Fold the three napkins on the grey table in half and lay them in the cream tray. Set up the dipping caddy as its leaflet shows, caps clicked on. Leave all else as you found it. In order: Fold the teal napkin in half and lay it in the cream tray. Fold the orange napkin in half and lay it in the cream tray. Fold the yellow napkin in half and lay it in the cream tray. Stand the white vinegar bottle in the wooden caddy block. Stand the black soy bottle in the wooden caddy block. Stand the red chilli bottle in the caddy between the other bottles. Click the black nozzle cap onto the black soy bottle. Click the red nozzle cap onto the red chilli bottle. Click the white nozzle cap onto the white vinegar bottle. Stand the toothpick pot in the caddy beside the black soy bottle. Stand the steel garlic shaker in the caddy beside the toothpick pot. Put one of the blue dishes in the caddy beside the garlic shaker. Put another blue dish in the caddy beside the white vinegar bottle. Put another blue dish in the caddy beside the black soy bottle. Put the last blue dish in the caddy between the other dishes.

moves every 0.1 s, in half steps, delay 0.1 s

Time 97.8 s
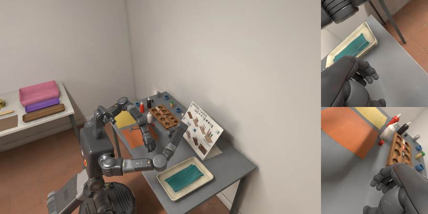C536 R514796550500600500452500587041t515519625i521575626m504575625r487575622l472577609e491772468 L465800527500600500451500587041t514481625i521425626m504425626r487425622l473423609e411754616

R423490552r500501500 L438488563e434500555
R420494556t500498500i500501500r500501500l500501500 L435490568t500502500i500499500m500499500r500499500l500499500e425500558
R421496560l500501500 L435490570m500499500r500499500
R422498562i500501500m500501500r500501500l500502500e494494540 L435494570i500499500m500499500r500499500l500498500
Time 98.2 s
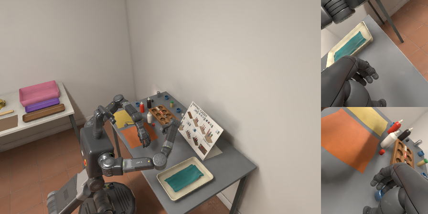C536 R502795558500600500452500587042t515518625i521576626m504576625r487576622l472578609e491772471 L456798538501600500451501587043t515482625i521424626m504424626r487424622l473422609e401754625

R426500563e491492545 L437498569r500499500
R424502566t500499500i500502500m500502500r500502500e489494552 L439500569t500501500i500498500m500499500r500499500
R427504569r500501500e486500558 L439502569r500499500
R428510571t500498500r500501500l500501500e483500563 L442504570t500502500m500498500r500498500l500499500
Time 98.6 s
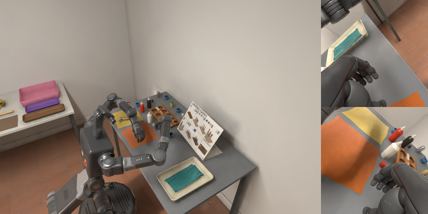C536 R488795571500600500452500587045t515517625i521577626m504577625r487577622l472580609e489770479 L444798552501600499451501587045t515483625i521423626m504423626r487423622l472420609e385757634

R432512574r500501500e478500568 L444506570
R433512576i500501500m500501500l500501500e472500570 L444508570i500499500l500499500
R437516575r500501500e469502574 L445510567
R440518573t501499500r500501500l500501500e468502570 L451512564t500501500r500499500l500499500
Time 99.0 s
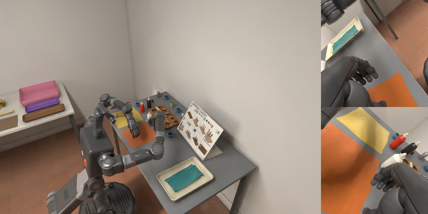C536 R474798586500600500451500587047t514515625i521578626m504578625r487579622l472581609e486770492 L433799566501600499451501587048t515485625i521422626m504421626r487421622l472419609e366762640

R450516562e468502560 L461512556
R462512551e472502549 L469510544
R473506535 L477504528
R484506520 L485504516
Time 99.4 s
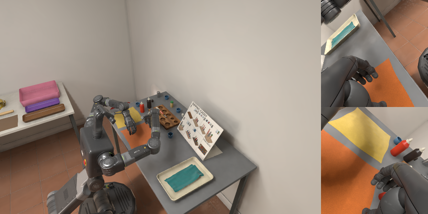C536 R465801599500600500451500587049t515515625i521579626m504579625r487579622l472582609e480770504 L425802578500600499451501587049t515485625i521422626m504421626r487420621l472419610e351766641

R492500508
L498500500
L500498498
hold
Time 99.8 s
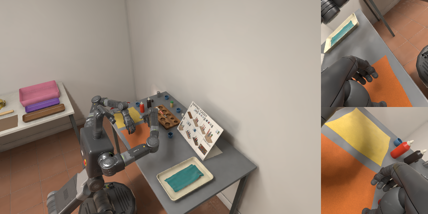C536 R462802602500600500452500587049t515515625i521579626m504579625r487579622l472582609e478771507 L423802580500600499451501587049t515485625i521422626m504421626r487420621l472419610e348767641

hold
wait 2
R503496493 L501496496
L501496494
hold
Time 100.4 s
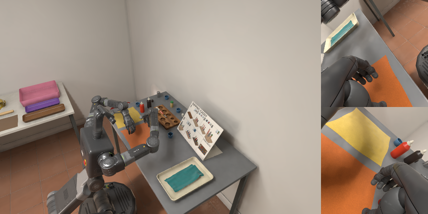C536 R463802602500600500452500587049t515515625i521579626m504579625r487579622l472582609e478771507 L423802580500600499451501587049t515485625i521422626m504421626r487420621l472419610e348767641

hold
L500498498
hold
R500506498 L500506498
R502520498 L502520498
R503540495 L502538498
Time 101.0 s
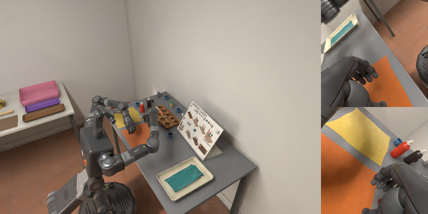C536 R463803602500600500452500587049t515515625i521579626m504579625r487579622l472582609e478771506 L423803580500600499451501587049t515485625i521422626m504421626r487420621l472419610e348767641

R507554494 L502554498
R507558494 L501558496
R507552496 L501552496
R503540497 L502538498
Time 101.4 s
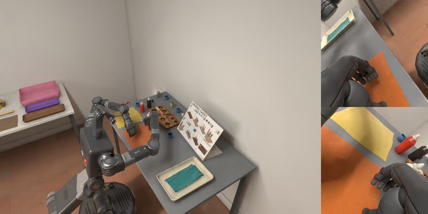C536 R464812602500600500452500587049t515515625i521579626m504579625r487579622l472582609e479777505 L424812580500600499451501587049t515485625i521422626m504421626r487420621l472418610e348770641

R502526498 L500526498
R499516496 L500516498
R499508496e500500500 L499510496
R499508496e498500500 L499508496
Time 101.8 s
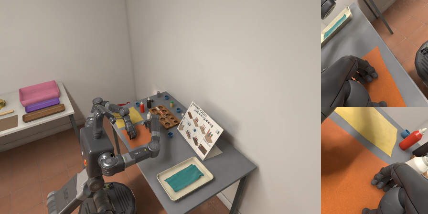C536 R464819602500600500452500587049t515515625i521579626m504579625r487579622l472582609e479781505 L424818580500600499452501587049t515485625i521422626m504421626r487420621l472418610e348772641

R500504498e498500500 L500506498
R500506498 L500504498
Ri499501500m501500500
hold
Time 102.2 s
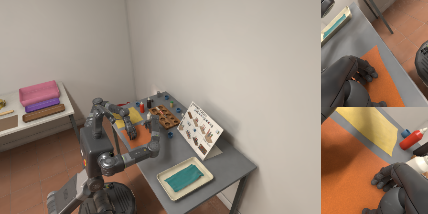C536 R464819601500600500452500587049t515514625i521579626m504579625r487579622l472582609e479780505 L424820580500600500451500587049t514486625i521422626m504421626r487420621l472418610e348773641

Rm501501500 Lt501500500m500499500
Rt500500499
Rr500498500l501498500 Lt501499500i500501500m501500500r500502500l500501500
Rt500506500i500497500m500498500r500494500l501494500 Lt501498500m500501500
Rt500513499i500494499m500497500 Li499501500r500501500
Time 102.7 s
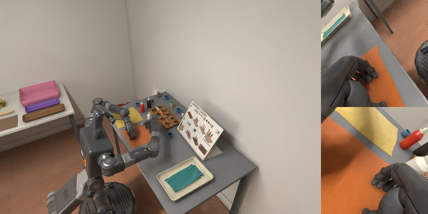C536 R464819602500600501452500587049t515514624i521579625m504579625r487579622l472580609e479780505 L424820580500600500451500587049t515486624i522422626m504421625r487421622l472419610e348773641

Rt501519498i500490499m500495500
Rt501519497m500495499r500498500l500498500 Lt500497500i499502500m500502500r500501500l500501500
Ri500494499m500494499r500497500l500497500 Lt501494500i500503500r500506500l500506500
Rt500503500i500497500m500494500r500494500l500494500 Lt501488498i500507499m500503499
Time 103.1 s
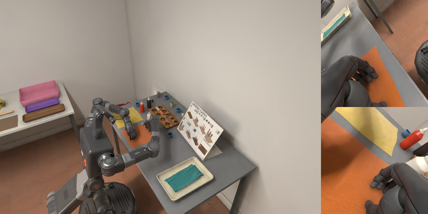C536 R464820602500600501451500587026t516531622i521570624m504575624r487573622l473575609e479780505 L424820580500600500451500587048t515485624i521422626m504422625r487422622l472420609e348773641

Rt499485502i500508501m500502501r500504500l500504500 Lt501481497i500510498m500505499r500505500l500505500
Ri501510501 Lt501483497r500503500l500503500
Rt499487502i501511501m499503501 Lt501491499m500504500r500504500l500504500
Rt499491501i501508501m499502501 Lt500501501i500503500r500505500l500505500
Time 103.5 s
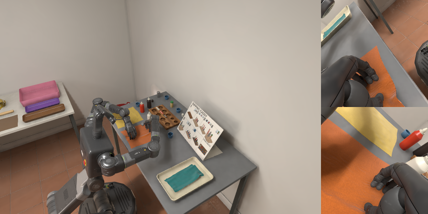C536 R464820602500600501451499587037t516523623i521575625m504576625r487576622l473578609e479780505 L424820580500600499451501587026t516469622i521430624m504427624r487429622l472427610e348773641

Rt499492501 Lt500504502
Rt499491501i500503500 Lt499504501m500502500r500503500l500503500
Rt500495501i499500500m500500501r500499500l500499500 Li500500501r500502500l500502500
Rt500501500i500498500m500499500r500495500l500495500 Lt500506501i500499501r500499500l500499500
Rt501507499i500495499m500498499 Lt500508502i500496501m500498501r500494500l500495500
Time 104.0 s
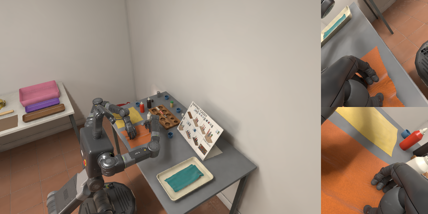C536 R464819602500600501451499587042t515520624i521579625m504576625r487576622l473578609e479780505 L424820580500600499451501587025t516470623i521431625m504429625r487434622l472432610e348773641

Rt501513498i500493499m500497499 Lt500509501i500494500m500496500r500491500l500492500
Rt501512498 Lt500509501m500496500l500493500
Rt500509499r500499500l500499500 Lt500511501i501494500m500498500
Rt500502500m500499500r500497500l500498500 Lt499511501
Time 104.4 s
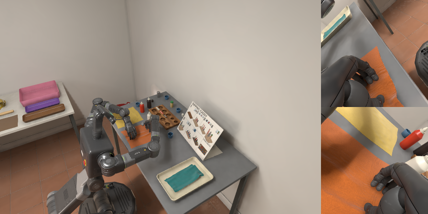C536 R465820601500600500452500587031t516527623i521574625m504573624r487572622l473574609e479780505 L424820579500600499451501587033t515474623i521427625m504426625r487426622l472424610e348773641

Rt499489502i500501501m500502501r500503500l500503500 Lt499512501
Rt499487502i500503501r500505500l500505500 Lt499512501
Rt499486502m500503501 Li500501500
Rt500487501i500504501l500502500 Lt500510501
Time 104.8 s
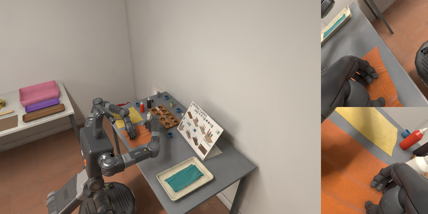C536 R464820602500600501452499587031t515527623i521572625m504573625r487573622l473576609e479780505 L424820580500600499451501587039t515479624i521424625m504425625r487425622l472423610e348773641

Rt500487501 Lt500510501
Rt500490501i500502501m500501501r500498500l500498500 Lt500505501i500501500m500501500r500501500l500501500
Rt500492500 Lt500499500r500505500l500505500
Rt500494500i500501500m501500500l500499500 Lt501491499i499504500m500502500
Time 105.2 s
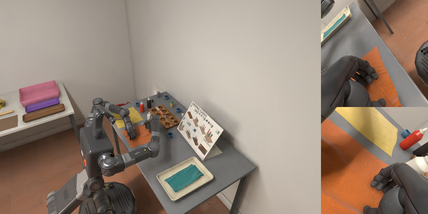C536 R464819602500600501451499587040t515518624i521574626m504574625r487575622l472577609e479780505 L424820579500600500451500587040t515481624i521425625m504425625r487425622l472423610e348773641

Rt500496501 Lt501484497i499507499m500504499
Rt500502500i500497499m500499499r500496500l500496500 Lt501483497i500508499m500504499r500502500
Rt501510499i500494499m500497499r500493500l500493500 Lt501489498i500507499m500504499r500503500l501502500
Rt501517497i500490498m500496499 Lt500499500i500505499m500502500r500504500l501504500
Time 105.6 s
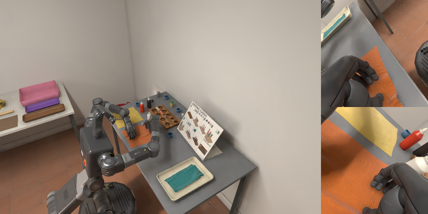C536 R464819602500600501451500587041t515517625i521573625m505574625r487573622l472575609e479780505 L424820580500600499451501587024t516467622i521428625m504429624r487430622l472428610e348773641

Rt501517497i500491499m500496500 Lt500504502i500504500m500502501r500504500l500505500
Rt501516497i500493499m500496500r500498500l500498500 Lt500505502i500503500
Rt500509499r500497500l500497500 Lt500505501i500501500m500500501r501500500l500500499
Rt500500501m500497500r500496500l500495500 Lt499507501i500499500m500499500r500496500l500496500
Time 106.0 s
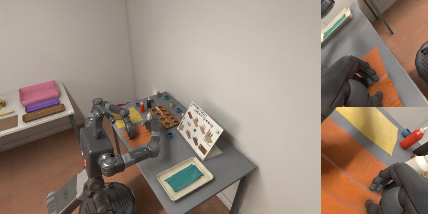C536 R465820602500600500452500587018t516532622i521563624m504569624r487567622l472569609e479780505 L424820579500600499451501587022t516468623i521431625m504431625r487434622l472433610e348773641

Rt499496502i500500501m500498501r500496500l500495500 Lt499510501i500497500m500498500r500493500l500493500
Rt499495501r500496500 Lm500498500
Rm500498501r500497500l500497500 Lt499510502i500498501m500498501
Rt500497501 Li500500501m500499501r500501500l500501500
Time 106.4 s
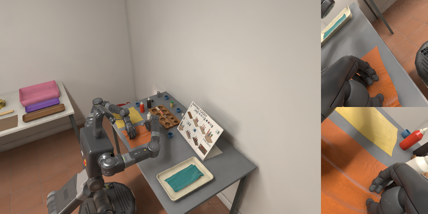C536 R464820602500600501451499587017t515531623i521561624m504567625r487561622l472563609e479780505 L424820580500600499451501587028t515472623i521429625m504429625r487428622l472426609e348773641

Rt500497501i500502501m500499500r500501500l500501500 Lt500509502l500501500
Rt500495501i500506501m500502500r500506500l500507500 Lr500501500
Rt500493501i500508501m500503500r500510500l500509500 Lt500508501
Ri500509500m500504500r500509500l500509500 Lt500508501
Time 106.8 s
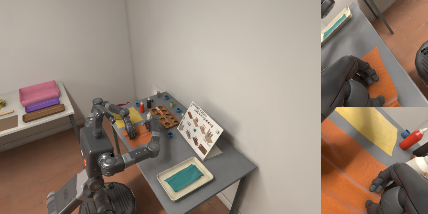C536 R464820602500600501451499587019t515530623i521562625m504567625r487562622l472564609e479780505 L424820580500600499451501587030t515475624i521430626m504429625r487429622l472427609e348773641

Rt500492501i500509500 Lt500508501
Rt500492502i500508501 Lt500508501
Rt500491502m500502501 Lt500508501
Rt500494501i501502501m500500501r500498500l501499500 Lt500504501i500501500m500502500r500502500l500501500
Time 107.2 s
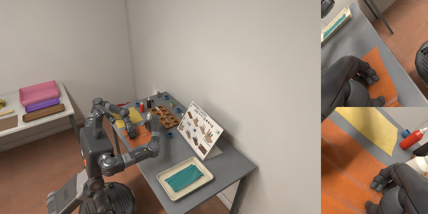C536 R464820602500600501451500587027t515528623i521570625m504570625r487571622l472573609e479780505 L424820580500600499451501587031t515476624i521430626m504429626r487429622l472427609e348773641

Rt500501500i501500500r500495500l501495500 Lt500496499i500504499m500502499r500507500l500507500
Rt501507498i500497499m500498499 Lt501489498i500507499m500504499
Rt501513497i500494499m500497499 Lt501484496i500509498m500504499
Rt501513497 Lt501486497i500506499
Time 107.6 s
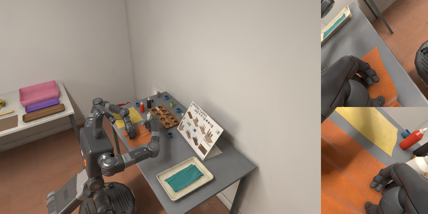C536 R464819602500600501451500587028t515527624i521570625m504571625r487567622l473569609e479780505 L424820580500600500451500587027t515475624i521433625m504431625r487435622l472433609e348773641

Lt501493499m500502500r500502500l500502500
Rt499488503i500501501m500500501r500503500l500503500 Lt499512503i500494501m500497501r500495500l500495500
Rt499487503i500499501m500499501r500502500l500502500 Lt499512503i500494501m500498501r500496500l500496500
Li500494501
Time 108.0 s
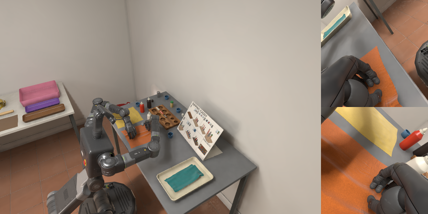C536 R464820602500600501451499587016t516537622i521568625m504568625r487567622l473569609e479780505 L424820580500600499451501587014t516465622i521437624m504434625r487436622l472434609e348773641

Rt500497501m500498500r500498500l500498500 Lt500505502i500498501m500500501r500501500l500501500
Rt500503500i500498500m500499500r500495500l500495500 Lt500499500i500500501r500505500l500505500
Rt501510498i500494498m500498499r500495500l500495500 Lt501492498i500504499m500502499
Rt501516496i500491498m500496499r500496500l500496500 Lt501488497i500506498m500503499r500504500l501504500
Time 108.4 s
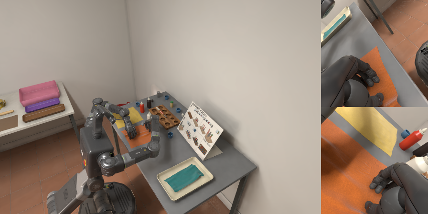C536 R464819602500600501452499587024t515528624i521568626m504567625r487566622l473568609e479780505 L424820580500600499451501587021t515469624i521434625m504433625r487434622l472432610e348773641

Rt501514496 Lt501490498m500503499r500502500
Rt501509497i499491498m500497499 Lt500492497i500507498m500503499
Rt500505498i499492498m500497499r500498500l500498500 Lt499510503i500499502m500502501r500499500l500499500
Ri499493498 Lt499508503i500495502m500499501r500501500l500501500
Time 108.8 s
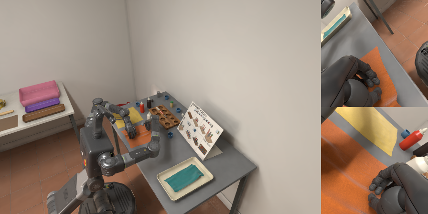C536 R464820602500600501452499587004t516544620i521563625m504563624r487562622l473564609e479780505 L424820580500600499452501587005t516458621i521440623m504435624r487438622l473436609e348773641

Rt500502500i500495499r500498500l500498500 Lt499511503i500496501m500499501r500499500l500499500
Rt500501500r500498500l500498500 Li500498501m500501501r500499500
Rt500502500i500496499m500499500 Lt500504501i500499501r500501500l500501500
Rt500503499i500495499m500498500r500498500 Lt500497500i500501500m500501500r500503500l500503500
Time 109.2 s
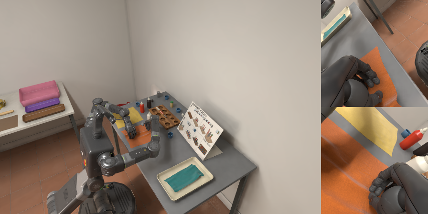C536 R464820602500600501452499587000t516545620i521560624m504561623r487560622l472561609e479780505 L424820580500600499451501587015t515467623i521438625m504436625r487437622l473435610e348773641

Rl500499500 Lt501488497i500504499m500502499
Rt500501500i500496499l500499500 Lt501483495i500507498m500504498r500502500l500502500
Rt500499501m500500501r500499500l500498500
Rt500497502i500498500m500501501 Lt499510503i500498501m500501501r500498500l500498500
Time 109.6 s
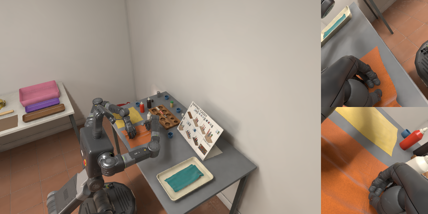C536 R464820602500600501452499587000t516545620i521559624m504559623r487558622l472560609e479780505 L424820580500600499451501587000t516455620i521441624m504439624r487440622l473439609e348773641

Rt500502499i500496499m500499500r500499500 Lt499513504m500501501r500499500l500499500
Rt500504499i500495499r500499500l500499500 Lt500507503i500499501m500498501r500503500l500502500
Rt500507497i500494498m500498499r500498500 Lt500503502i500499501m500500501r500502500l500502500
Lt500501500i500499500r500504500l500504500
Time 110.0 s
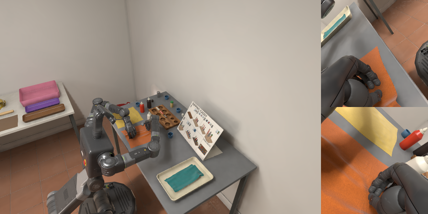C536 R464820602500600501452499587000t516546620i521558624m504558624r487557622l472558609e479780505 L424820580500600499451501587007t515462623i521441625m504439625r487441622l472439610e348773641

Rm500498500l500499500 Lt501494498i500503499m500503499r500503500l500504500
Lt501487495i500507497m500505498r500503500
Ri500495499 Lt501486495i500508498r500502500
Rt501503499
